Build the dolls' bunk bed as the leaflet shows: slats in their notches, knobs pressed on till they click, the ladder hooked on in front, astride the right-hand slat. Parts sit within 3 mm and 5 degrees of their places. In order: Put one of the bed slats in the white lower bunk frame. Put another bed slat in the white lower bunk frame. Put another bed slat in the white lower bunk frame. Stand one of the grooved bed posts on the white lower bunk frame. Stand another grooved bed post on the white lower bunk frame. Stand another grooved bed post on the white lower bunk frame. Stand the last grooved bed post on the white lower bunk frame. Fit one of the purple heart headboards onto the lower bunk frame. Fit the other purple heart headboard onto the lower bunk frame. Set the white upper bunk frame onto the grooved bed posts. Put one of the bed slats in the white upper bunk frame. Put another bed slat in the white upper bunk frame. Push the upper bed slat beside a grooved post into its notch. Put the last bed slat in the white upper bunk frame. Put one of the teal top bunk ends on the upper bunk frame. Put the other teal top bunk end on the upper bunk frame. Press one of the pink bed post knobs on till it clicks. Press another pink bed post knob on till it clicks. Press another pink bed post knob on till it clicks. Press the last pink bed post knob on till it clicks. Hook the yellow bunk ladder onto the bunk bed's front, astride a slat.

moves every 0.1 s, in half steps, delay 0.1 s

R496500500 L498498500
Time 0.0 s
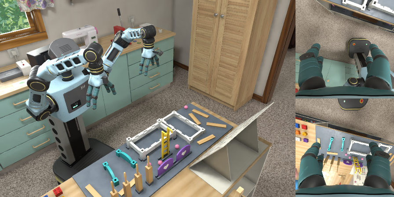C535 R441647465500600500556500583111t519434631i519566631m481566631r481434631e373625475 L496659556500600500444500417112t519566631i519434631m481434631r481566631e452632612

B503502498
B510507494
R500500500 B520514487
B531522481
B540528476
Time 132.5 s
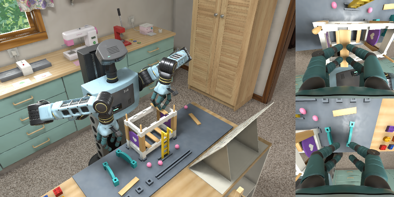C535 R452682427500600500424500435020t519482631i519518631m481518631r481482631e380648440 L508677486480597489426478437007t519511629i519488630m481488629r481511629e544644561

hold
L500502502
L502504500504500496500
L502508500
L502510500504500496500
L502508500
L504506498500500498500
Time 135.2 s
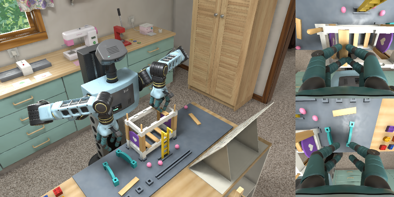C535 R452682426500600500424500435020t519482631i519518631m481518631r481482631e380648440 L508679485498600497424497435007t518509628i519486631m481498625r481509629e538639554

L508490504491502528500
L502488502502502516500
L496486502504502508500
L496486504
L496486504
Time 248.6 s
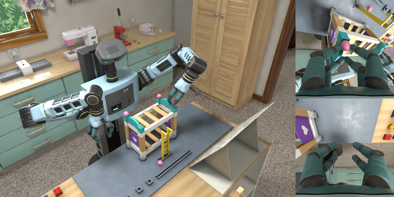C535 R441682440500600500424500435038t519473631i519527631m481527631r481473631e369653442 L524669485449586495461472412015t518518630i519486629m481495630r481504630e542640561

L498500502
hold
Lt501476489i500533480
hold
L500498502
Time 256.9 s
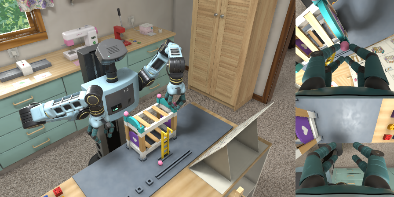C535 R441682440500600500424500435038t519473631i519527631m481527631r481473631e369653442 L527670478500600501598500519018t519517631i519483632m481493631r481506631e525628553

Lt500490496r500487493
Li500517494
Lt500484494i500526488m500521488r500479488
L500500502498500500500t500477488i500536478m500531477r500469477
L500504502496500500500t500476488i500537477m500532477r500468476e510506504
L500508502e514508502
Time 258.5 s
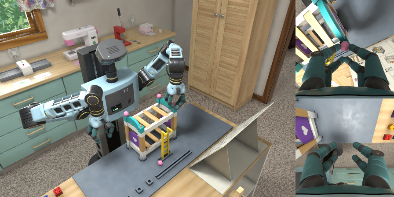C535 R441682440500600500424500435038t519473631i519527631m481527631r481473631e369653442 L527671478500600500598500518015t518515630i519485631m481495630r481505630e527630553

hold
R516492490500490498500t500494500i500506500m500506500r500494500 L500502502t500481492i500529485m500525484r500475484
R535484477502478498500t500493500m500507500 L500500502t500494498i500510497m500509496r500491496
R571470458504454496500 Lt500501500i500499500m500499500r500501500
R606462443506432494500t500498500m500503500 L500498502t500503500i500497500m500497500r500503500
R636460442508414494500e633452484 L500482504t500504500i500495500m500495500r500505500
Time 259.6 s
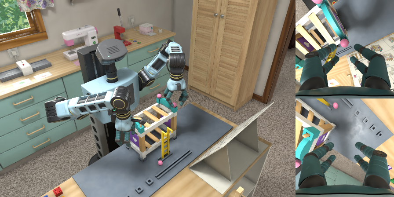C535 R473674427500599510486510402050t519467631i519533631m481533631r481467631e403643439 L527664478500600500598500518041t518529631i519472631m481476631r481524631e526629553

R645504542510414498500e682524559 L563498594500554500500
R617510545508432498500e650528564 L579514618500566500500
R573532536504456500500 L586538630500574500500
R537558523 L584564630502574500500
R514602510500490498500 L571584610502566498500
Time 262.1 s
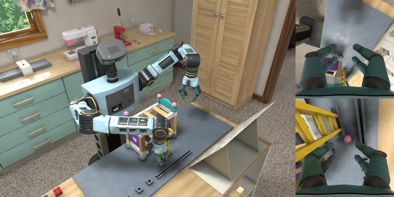C535 R502713434492598516543517411050t519467631i519533631m481533631r481467631e431659438 L550682512500600500588500452038t518527631i519473631m481473631r481527631e545645586

R494548498t500505500i500495500m500495500r500506500
R496554498t500505500i500495500m500495500r500506500
R496550500t500505500i500495500m500495500r500506500
R498540500t500505500i500494500m500495500r500506500
R498524500t500505500i500494500m500495500r500506500
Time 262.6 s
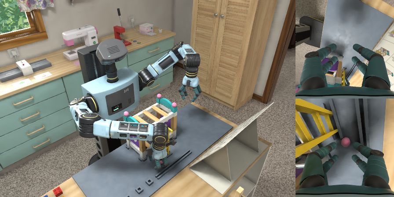C535 R502722434492598516543518411034t519475631i519525631m481526631r481476631e430663437 L550682512500600500588500452038t518527631i519473631m481473631r481527631e545645586

Rt500505500i500494500m500495500r500506500 L496498500
Rt500505500i500494500m500495500r500506500
Rt500505500i500494500m500495500r500506500
Rt500505500i500494500m500496500r500506500 L498500500
Rt500500499i500499500m500496501r500506500
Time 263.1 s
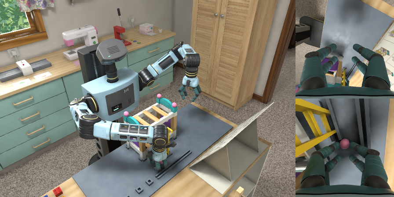C535 R502724433492598516543517411020t519482631i519518632m481519631r481484631e430664436 L550682512500600500588500452038t518527631i519473631m481473631r481527631e545645586

Rt500500499m500496500r500506499
Rm500495500r500506500
Rm500494500r500506500
Rt500499500m500495500r500505500
Ri500499499m500495500r500504500
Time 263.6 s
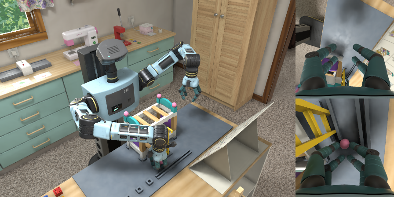C535 R502724433492598516543517411020t519481631i519518632m481512631r481493631e430664436 L550682512500600500588500452038t518527631i519473631m481473631r481527631e545645586

Rm500495500
Rm500495500
Rt500501500i500497499m500497499r500503499
Rt500505498i500491497m500492496r500509495
Rt500509497i500486495m500487493r500515492
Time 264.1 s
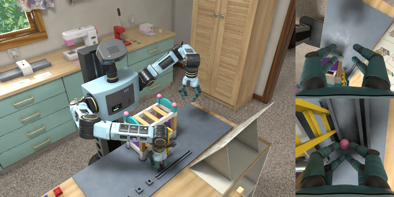C535 R502724433492598516543517411020t519481631i519517631m481508632r481495632e430664436 L550682512500600500588500452038t518527631i519473631m481473631r481527631e545645586

R498490502t500510497i500485495m500486493r500516492
R498472502m500486493
R498438502
R498396500i500486494
R498358500e509446528
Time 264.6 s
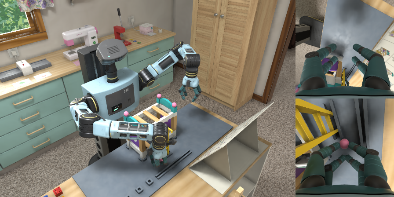C535 R502719434492598516543517411016t519483630i519516631m481507631r481496631e430663437 L550682512500600500588500452038t518527631i519473631m481473631r481527631e545645586

R498334500e517438538
R492322504500502500500
R482318511500506500500
R461324521500512500500
R437336532500520502500
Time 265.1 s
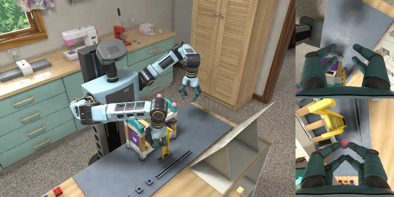C535 R501686434493599516542517411016t519483630i519515631m481507631r481496631e432651443 L550682512500600500588500452038t518527631i519473631m481473631r481527631e545645586

R417368544500526502500
R403408549500530502500e410452498
R405450547500530502500
R419478540502526502500
R441498528502520502500
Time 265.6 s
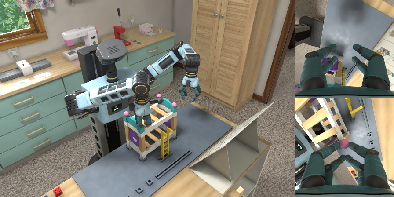C535 R485665442496599516525516405016t519483630i519515631m481507631r481496631e419640445 L550682512500600500588500452038t518527631i519473631m481473631r481527631e545645586

R466510517
R484512510
hold
hold
hold
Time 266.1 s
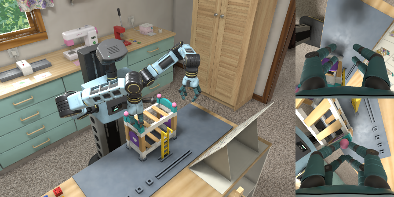C535 R480666445497599517519517403016t519483630i519515631m481507631r481496631e411640443 L550682512500600500588500452038t518527631i519473631m481473631r481527631e545645586

hold
hold
R498500500
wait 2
R498502500498500500500
R498504500494500500500
R498508498492500500500
R498510500
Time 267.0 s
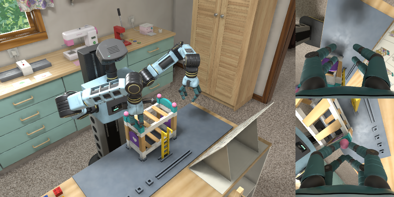C535 R480667445496599515519516403016t519483630i519515631m481507631r481496631e411640443 L550682512500600500588500452038t518527631i519473631m481473631r481527631e545645586

R498512500
R498514500
R498512500
hold
hold
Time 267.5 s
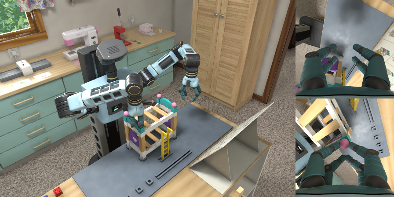C535 R480669445496599513519514403016t519483630i519515631m481507631r481496631e410640442 L550682512500600500588500452038t518527631i519473631m481473631r481527631e545645586

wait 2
R496506502t500514495i500477489m500478487r500523486
R496514502t500522490i500466479m500468477r500533475
R498522502t500522489i500465478m500467476r500533474
R498524502t500523489m500466476r500534474
hold
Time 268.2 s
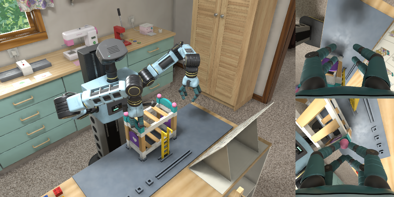C535 R480671445497599513519514403015t519483630i519514630m481507631r481497631e409641442 L550682512500600500588500452038t518527631i519473631m481473631r481527631e545645586

hold
R500510500
R498502500
R498500500
hold
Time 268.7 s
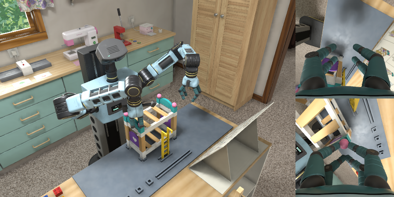C535 R480671445498599513519514403015t519483630i519514630m481507631r481497631e409641441 L550682512500600500588500452038t518527631i519473631m481473631r481527631e545645586

hold
hold
hold
R498500502t500512495i500482492m500481490r500519489 L498480500t500501500r500501500e492488496
Rt500499500i500499500m500499500r500499500 L498458500e488480492
Rt500498500i500502500m500502500r500498500 L498418500e480468483
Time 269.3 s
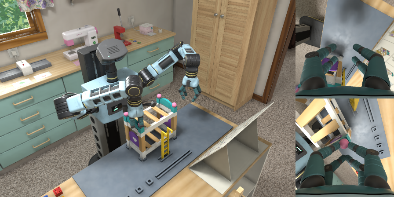C535 R480671445497599513519514403015t519483630i519514630m481507631r481497631e409641442 L550682512500600500588500452038t518527631i519473631m481473631r481527631e545645586

R498496500t500496500i500504500m500504500r500496500 L498390500e475460473
R498482500t500490500i500511500m500515499r500485499 L496392502
R498462500t500487501i500514501m500517500r500479500e512484516 L496412502
R498446502494500498500t500493501i500508501m500514500 L496446502
R498442504488500498500t500501501 L498472502
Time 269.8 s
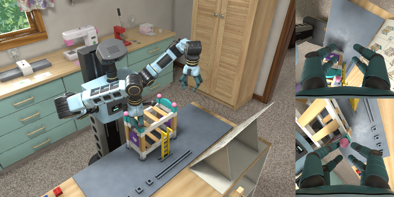C535 R480669445496599513519514403036t519472630i519524630m481519631r481483631e410640442 L550664512500600500588500452039t518528631i519473631m481473631r481527631e541638582

R498454504480500495500t500504500
R498474504476500493500
R498488502480500493500
hold
hold
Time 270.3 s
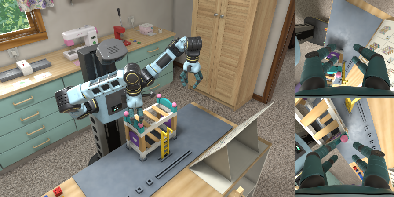C535 R480661445499600502519502402038t519473631i519527631m481527631r481473631e410636446 L550661512500600500588500452039t518528631i519473631m481473631r481527631e540637581

R498500502
hold
hold
hold
B500496500
B500485500
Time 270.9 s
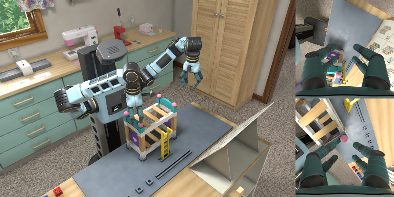C535 R480661445500600500519500402038t519473631i519527631m481527631r481473631e409636446 L550661512500600500588500452039t518528631i519473631m481473631r481527631e540637581

B500470499
B500456499
B500446499
B500442499
B500443499
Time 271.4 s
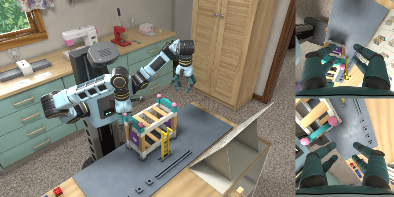C535 R467661433500600500519500402038t519473631i519527631m481527631r481473631e396636435 L537661500500600500587500451039t518528631i519473631m481473631r481527631e527637569

B501450499
B501462499
B500477500
hold
hold
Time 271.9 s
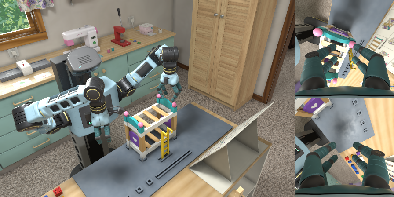C535 R449661417501600501518500402038t519473631i519527631m481527631r481473631e379636420 L519660484500600500587500451039t518528631i519473631m481473631r481527631e510637554

hold
hold
hold
hold
hold
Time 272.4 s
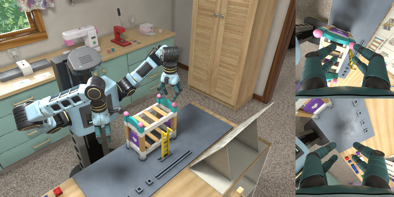C535 R450661418500600500518500402038t519473631i519527631m481527631r481473631e379636420 L520661485500600500587500451039t518528631i519473631m481473631r481527631e510637554

hold
hold
R498500500e500496498 L498500500e502496500
Re496492494 Le504492502
R498502502e494484490 Le508484506
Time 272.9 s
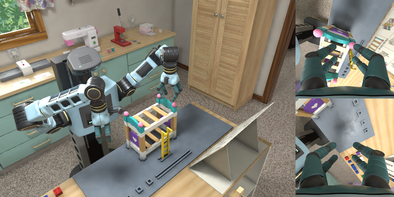C535 R450661418500600500518500402038t519473631i519527631m481527631r481473631e379636420 L520661485500600500587500451039t518528631i519473631m481473631r481527631e510637554

Re490478488 L498500502e510478510
Re490470486 Le512474512
Re488466486 Le514470512
Re488464484 Le514466512
Re490464484 Le514466512
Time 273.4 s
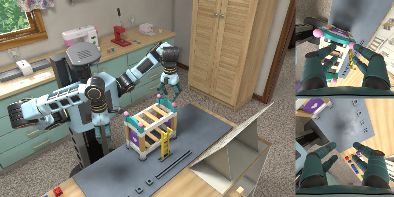C535 R450661418500600500518500402038t519473631i519527631m481527631r481473631e377631418 L520661485500600500587500451039t518528631i519473631m481473631r481527631e512633556

R498498500e490464484 Le512466510
Re492466486 Le512468508
Re494470488 Le510472506
Re496476492 Le508476504
L498496502
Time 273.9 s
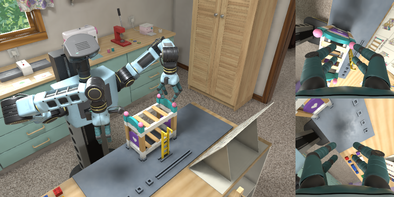C535 R450661418500600500518500402038t519473631i519527631m481527631r481473631e375624415 L520661485500600500587500451039t518528631i519473631m481473631r481527631e514626558

hold
hold
L498498500
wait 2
L495504482500504500500t500505500i500495500m500494500r500505500
L491510460500510500500
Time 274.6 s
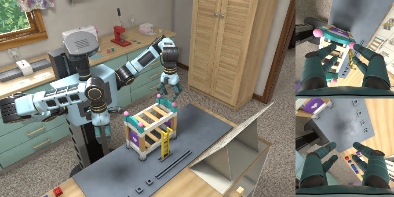C535 R450661418500600500518500402038t519473631i519527631m481527631r481473631e375622415 L520661485500600500587500451039t518528631i519473631m481473631r481527631e514625559

L486522416500522500500
L481534377500532500500m500498500
L476544345500540500500
L475548333500542500500i500499500e480498341
L476550353498538498500
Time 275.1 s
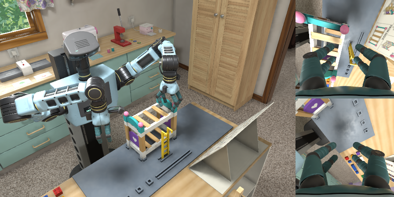C535 R450661418500600500518500402038t519473631i519527631m481527631r481473631e375622415 L518665468500600501579501439048t518533631i519468631m481468631r481532631e514622543

L479548383496530498500
L486540428496520498500
R498498504 L491528464
L496516486
hold
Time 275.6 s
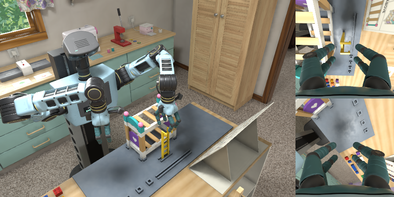C535 R449661418500600500518500402038t519473631i519527631m481527631r481473631e375622414 L515674446500600501566501425049t518533631i519468631m481468631r481532631e511624522

hold
hold
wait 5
L500498504
hold
hold
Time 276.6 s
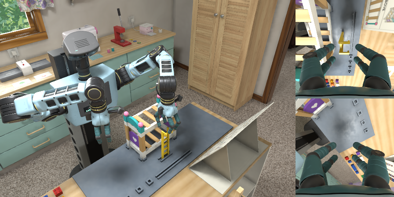C535 R449661418500600500518500402038t519473631i519527631m481527631r481473631e374622414 L515675446500600501566500424049t518533631i519468631m481468631r481532631e511625522

hold
hold
L498508502t500495500i500505500m500505500r500495500
L498518504498500502500
L498528506i500505500m500505500r500495500
L498532506t500496500i500505500m500505500r500495500
